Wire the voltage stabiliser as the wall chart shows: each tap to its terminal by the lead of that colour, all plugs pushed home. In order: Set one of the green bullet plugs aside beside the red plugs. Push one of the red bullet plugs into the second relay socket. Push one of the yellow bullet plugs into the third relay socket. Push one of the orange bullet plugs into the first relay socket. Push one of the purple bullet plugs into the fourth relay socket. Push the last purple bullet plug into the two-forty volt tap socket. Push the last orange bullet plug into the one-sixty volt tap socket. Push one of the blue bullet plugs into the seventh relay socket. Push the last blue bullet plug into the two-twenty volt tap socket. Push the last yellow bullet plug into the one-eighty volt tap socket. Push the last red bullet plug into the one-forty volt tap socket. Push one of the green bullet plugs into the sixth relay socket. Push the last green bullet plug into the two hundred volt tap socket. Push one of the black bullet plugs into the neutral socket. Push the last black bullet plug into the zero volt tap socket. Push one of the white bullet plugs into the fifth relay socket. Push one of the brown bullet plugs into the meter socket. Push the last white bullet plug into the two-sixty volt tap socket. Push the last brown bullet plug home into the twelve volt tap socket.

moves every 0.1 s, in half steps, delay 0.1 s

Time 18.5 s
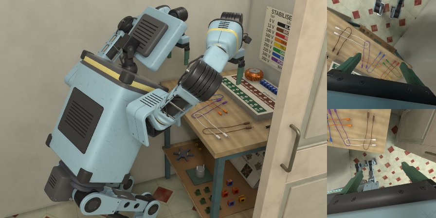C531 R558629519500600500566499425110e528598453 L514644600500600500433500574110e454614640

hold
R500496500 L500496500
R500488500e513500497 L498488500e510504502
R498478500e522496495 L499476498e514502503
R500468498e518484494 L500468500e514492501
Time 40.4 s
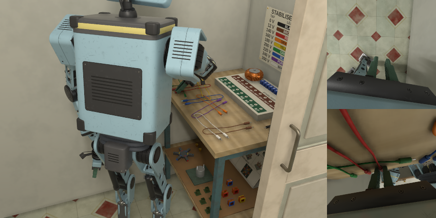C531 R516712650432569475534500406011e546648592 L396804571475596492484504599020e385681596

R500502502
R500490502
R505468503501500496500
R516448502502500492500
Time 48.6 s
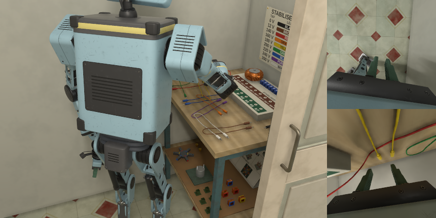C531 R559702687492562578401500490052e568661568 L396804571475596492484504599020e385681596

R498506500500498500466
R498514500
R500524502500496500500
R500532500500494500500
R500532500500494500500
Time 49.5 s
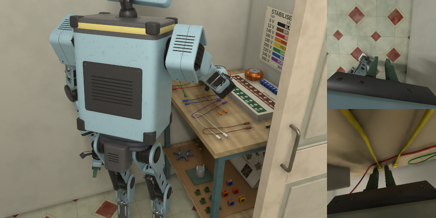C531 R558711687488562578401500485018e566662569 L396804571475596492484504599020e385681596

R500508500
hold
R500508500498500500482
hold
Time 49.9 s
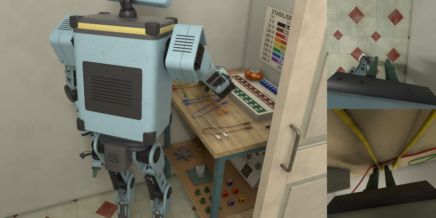C531 R558711687488561578401500485018e566662569 L396804571475596492484504599020e385681596

hold
hold
hold
hold
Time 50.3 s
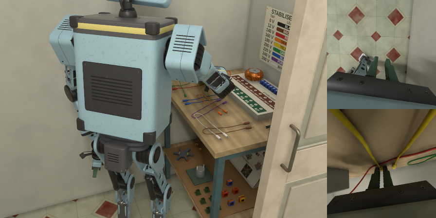C531 R558711687488561578401500485010e566662569 L396804571475596492484504599020e385681596

R504498499
R504484499
R504460499498500500500
R503438495496496499500
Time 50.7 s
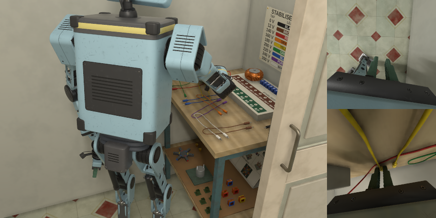C531 R558709687488562578401500485010e567662569 L396804571475596492484504599020e385681596

R509424482484486496500
R512414468472474495500
R519412455463464491500
R526422445456456485500
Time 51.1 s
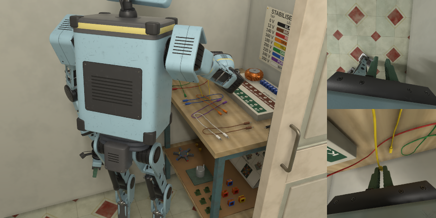C531 R560692682482572567404501473010e575654569 L396803571475596492484504599020e385681596

R534444440450448479500
R540468440447444472500
R546488441449442466500
R552498443453442459500
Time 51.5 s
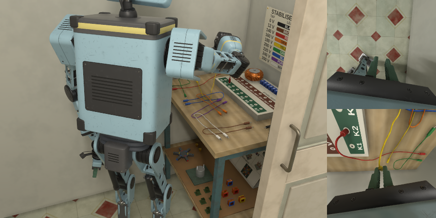C531 R568682670479593529421501439010e580638576 L396804571475596492484504599020e385681596

R557500444456442454500
R560498449461442449500
R563496454469442445500
R564496458475440442500
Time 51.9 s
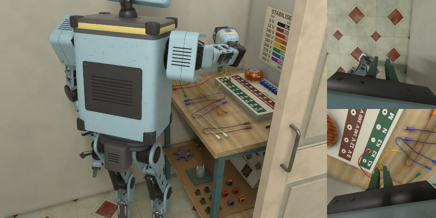C531 R580682659508600497454501411010e577628583 L396804571475596492484504599020e385681596

R568498468480442441500
R566500477486446443500
R553512487494454451500
R539526493499466463500
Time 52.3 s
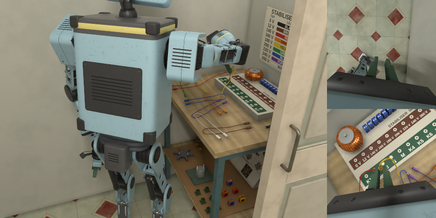C531 R594682652551586497494500400010e582626580 L396804571475596492484504599020e385681596

R523544498499480479500
R510550501500492492500
R502544500
R498530500
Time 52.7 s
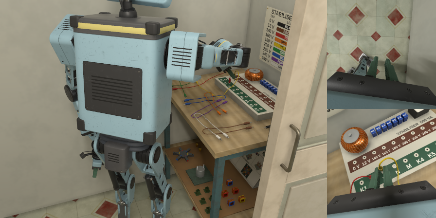C531 R598691652562578504507500400010e583629578 L396804571475596492484504599020e385681596

R498514500
hold
hold
hold
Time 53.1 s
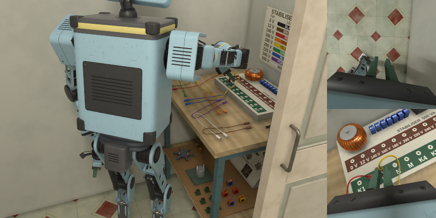C531 R598694652562578504507500400010e582631578 L396804571475596492484504599020e385681596

hold
R500506500500500502500
R500512500500500506500
R498514500
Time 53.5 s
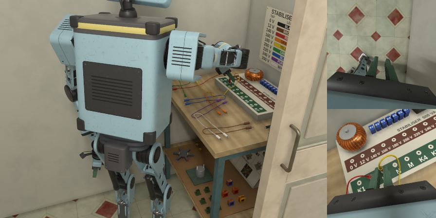C531 R598695652561579504507500400010e582631578 L396804571475596492484504599020e385681596

R500512500
R500512500
R500512500
R500512500
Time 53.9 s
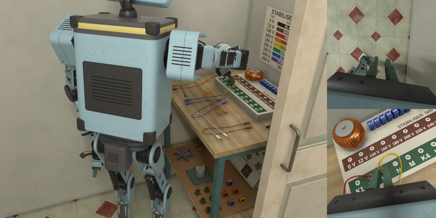C531 R598697652560580505507500400010e582632578 L396804571475596492484504599020e385681596

R500512500
R500508500
hold
hold
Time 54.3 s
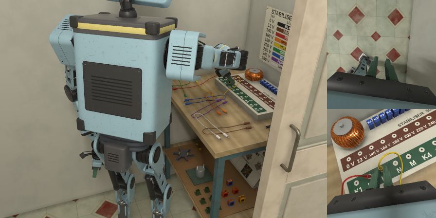C531 R598699652560580504507500400010e581633578 L396804571475596492484504599020e385681596

R500512500
R500520500
R500526500
R500526500
R500524500
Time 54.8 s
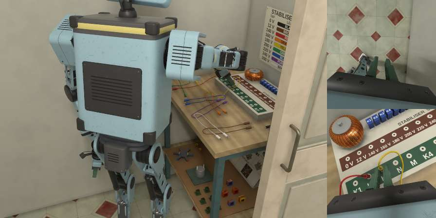C531 R598700652561579504507500400010e580634578 L396804571475597492484504599020e385681596

hold
R500510500
R500506500
R500504500
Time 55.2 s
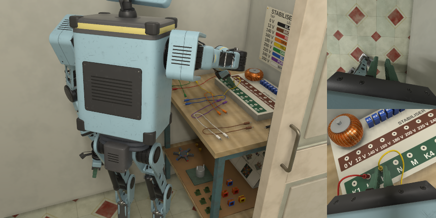C531 R598701652561579504507500400010e580634578 L396804571475596492484504599020e385681596

hold
hold
hold
R500504500500500502520
hold
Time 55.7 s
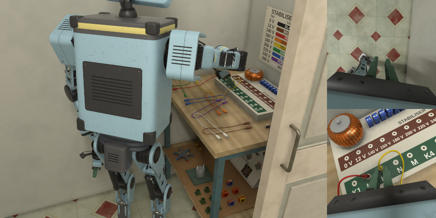C531 R598701652560580505507500400010e580634578 L396804571475596492484504599020e385681596

hold
hold
R498494501
R492486500
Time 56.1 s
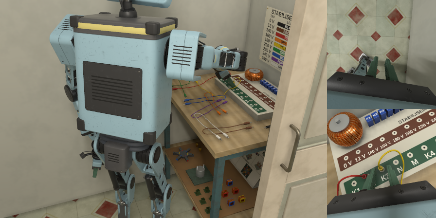C531 R598702652560580504507500400030e580634578 L396803571475596492484504599020e385681596

R486470499
R478454499e509488496
R472444495500496502503
R470442488498490508500
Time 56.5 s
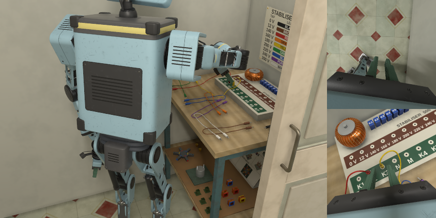C531 R594694652559580505508501400030e582632578 L396804571475596492484504599020e385681596

R469446478495476519513
R467458461492460533500
R466472446487446544506
R465488435479436550500
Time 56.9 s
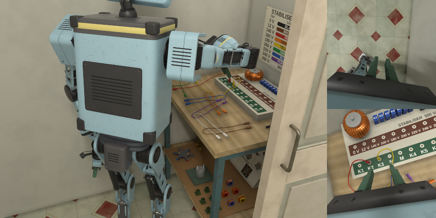C531 R587683645542590513530500405051e590626570 L396804571475596492484504599020e385681596

R462508429471432550500
R463524425465432547500
R464532421460432544500
R467534417455432538500
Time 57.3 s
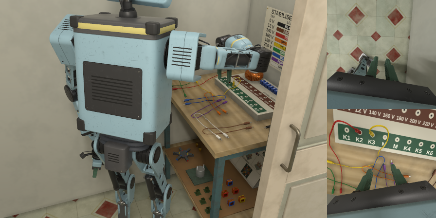C531 R579685630504600503572499431052e599624556 L396804571475596492484504599020e385681596

R470532416451432531500
R474530415446432526500
R476526416442432518500
R480524417442432510500e476504547
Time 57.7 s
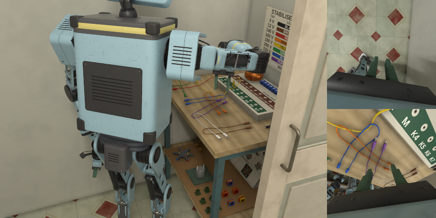C531 R574691612491593465597500475052e598626557 L396804571475596492484504599020e385681596

R485518420444432502500e473482557
R490512423446434495500e469470564
R493516436452444492500e465474563
R497528454465460491500e466492553
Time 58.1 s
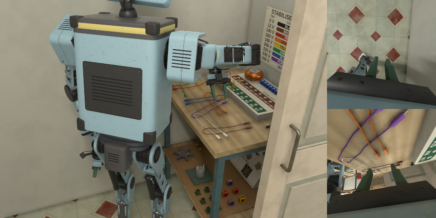C531 R570695595517572432597500524052e592624568 L396804571475596492484504599020e385681596

R498532475481476493500e472506536
R501530490493490496500
R500522498
R500512500500500500500
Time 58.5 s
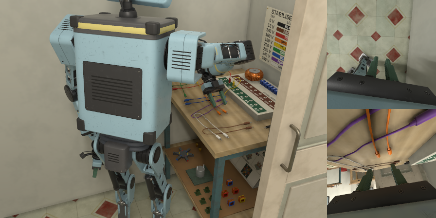C531 R570701590530562427592500538052e586624576 L396804571475596492484504599020e385681597

hold
hold
hold
R500506500500500500466
R498514500
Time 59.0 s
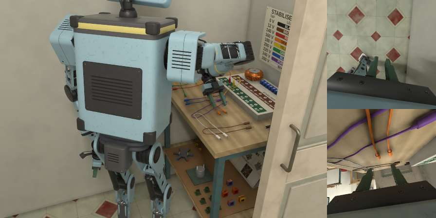C531 R570702590530562427592500538052e586625576 L396804571475596492484504599020e385681597

R496524499500502500500
R498528500
R498530500500502500500
R500530500
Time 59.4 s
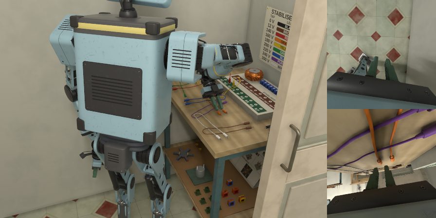C531 R570707590529562427593500537018e585628577 L396804571475596492484504599020e385681597

R500524500
R500516498
hold
R500502500
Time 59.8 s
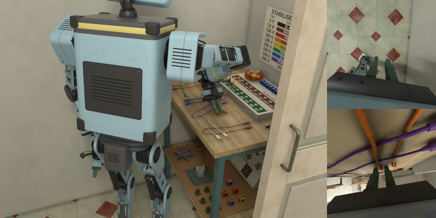C531 R570712590529562427593500537018e583631577 L396804571475596492484504599020e385681597

R500500502500500500482
hold
R500500500
hold
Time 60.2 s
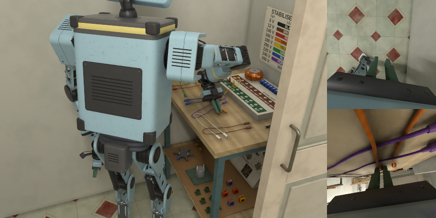C531 R570712590529562427593500537010e583631577 L396804571475596492484504599020e385681597

hold
hold
R500490500
R500476500
R500458506504504501500
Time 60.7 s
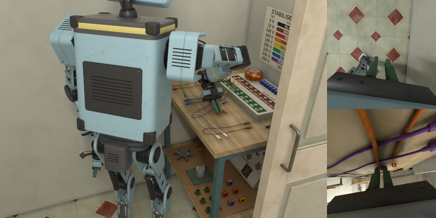C531 R570711590529562427593500537010e583630577 L396804571475596492484504599020e384681596

R502448517510510502500
R507452545523522508500
R510460575538534512500
R516466601553546509500
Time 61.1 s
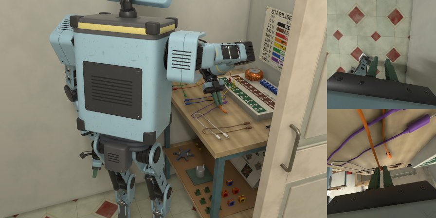C531 R570702594522569431596500529010e587624574 L396804571475596492484504599020e385681597

R520468616565554506500e528464470
R524466626568556501500e524466471
R527462629568556492500e519472474
R531460630568556484500e515478483
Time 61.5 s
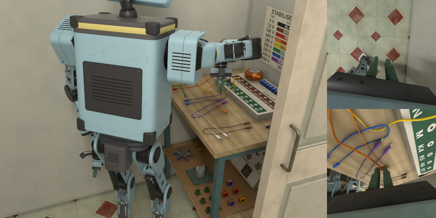C531 R574694618497593464600499492010e593616569 L396804571475596492484504599020e385681596

R533458630567556478500e508480492
R538458629565556471500e496482507
R540458628561556464500
R540468621556556458500
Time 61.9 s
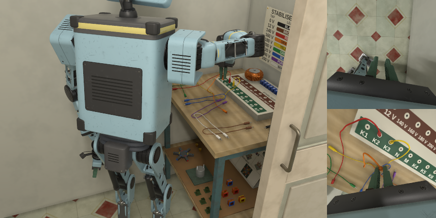C531 R581685646507599511587499451010e594612568 L396803571475596492484504599020e385681596

R538482613550552457500
R531504590538542462500
R521528563526530469500
R513548532513516481500
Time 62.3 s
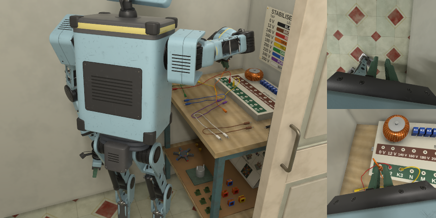C531 R589681669542584534562500422010e585613580 L396804571475596492484504599020e385681596

R503558511
R500550502
R498534500
R498516500
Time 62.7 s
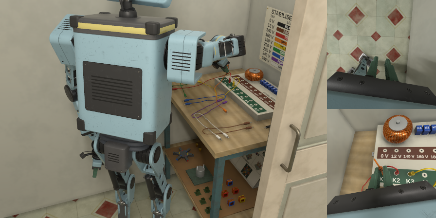C531 R591691673552578535556500417010e578620585 L396804571475596492484504599020e385681596

hold
hold
R500502500
hold
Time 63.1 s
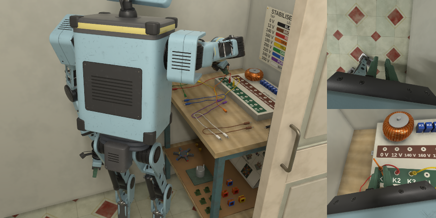C531 R591693673552578535556500417010e578621585 L396804571475596492484504599020e385681596

R500502500500498500500
R500500500497486503500
R500498500494468507500
R500498500494452509500
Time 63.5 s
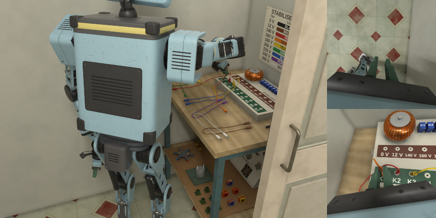C531 R591694673550579536560499420010e579621584 L396804571475596492484504599020e385681596

R499500498492440508500
R498500500495434505500
R500498500500434502500
R500500500500444500500
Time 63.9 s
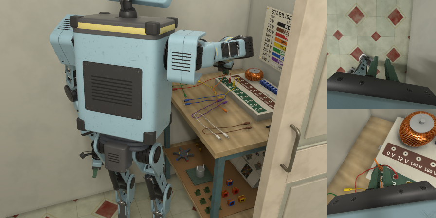C531 R591693673528583549587500451010e586619577 L396804571475596492484504599020e385681596

R500500500500458500500
R500500500500476500500
hold
hold
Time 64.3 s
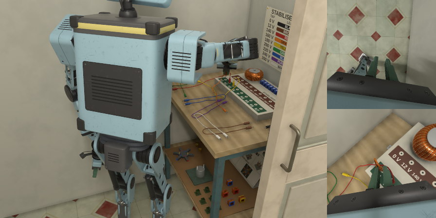C531 R591693673511583555598500481010e590619572 L396804571475596492484504599020e385681596

hold
hold
hold
hold
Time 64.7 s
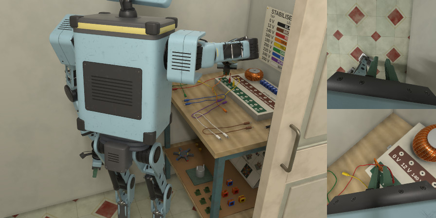C531 R591693673511583555598500481010e590619572 L396804571475596492484504599020e385681596

hold
hold
hold
hold
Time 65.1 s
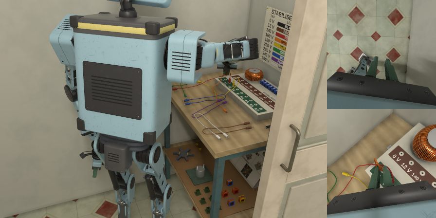C531 R591693673511583555598500481010e590619572 L396804571475596492484504599020e385681596

hold
hold
hold
hold
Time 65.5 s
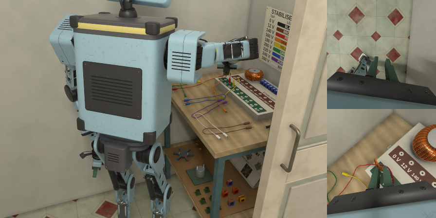C531 R591693673511583555598500481010e590619572 L396804571475596492484504599020e385681596

hold
hold
hold
hold
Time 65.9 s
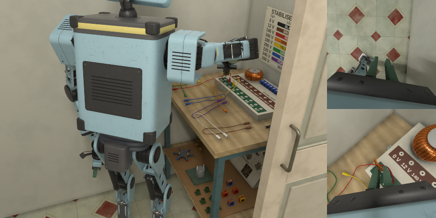C531 R591693673511583555598500481010e590619572 L396804571475596492484504599020e385681596

hold
hold
R498506501
R498512501
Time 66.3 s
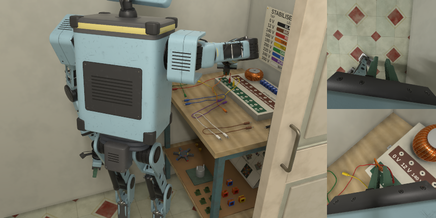C531 R591693673511583555598500481010e590619572 L396804571475596492484504599020e385681596

R498514500
R500514500
R500514500
R500514500
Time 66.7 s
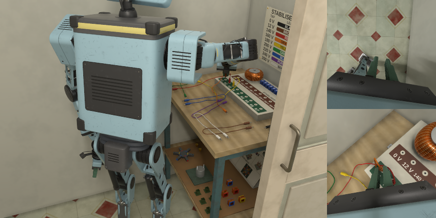C531 R590696673511583555598500481010e589620573 L396804571475596492484504599020e385681596

R500512500
R500510500
hold
hold
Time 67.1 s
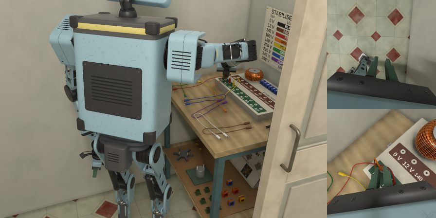C531 R591698673511582556598500481010e589621573 L396804571475596492484504599020e385681596

hold
hold
hold
hold
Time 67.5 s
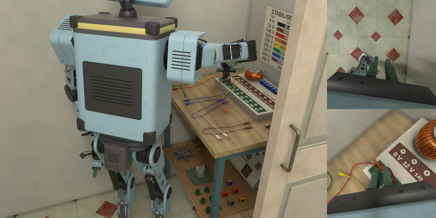C531 R591698673511582555598500481010e589622573 L396804571475596492484504599020e385681596

R500512500
R500520500
R500526500
R498528500
